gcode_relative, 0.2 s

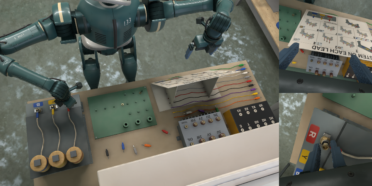R 338 -282 920, -9 -1 -100, 81 59 -8, 22. L 330 349 1182, 0 0 -100, 0 100 0, 110. Base. Camera 763 -141 1987, -35 20 -92, 25 96 11

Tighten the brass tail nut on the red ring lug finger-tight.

T1 G91 G1 X-0.5 Y0.1 Z-0.3 A1.8 B0.0 C23.1 S22.4
